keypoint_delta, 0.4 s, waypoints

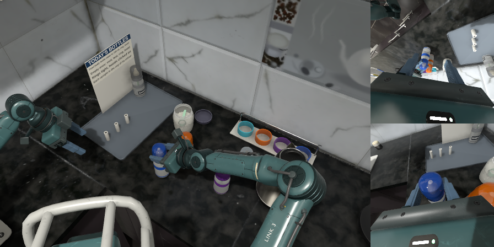R -110 849 583, -71 51 49, 57 0 82, 50. L -343 746 557, 50 86 10, -18 0 98, 66. Base. Camera 998, -2 77 64, 100 2 0

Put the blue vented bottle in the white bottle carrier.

R548362500512501527515501507 L500500500 B500500500
